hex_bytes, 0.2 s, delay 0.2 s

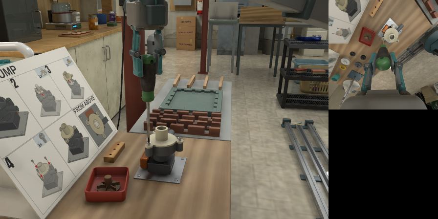R -35 144 636, -1 100 0, 87 1 50, 32. Base. Camera 407, 0 35 94, 100 0 0

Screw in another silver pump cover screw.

8007F2801815811D51FF2800800800
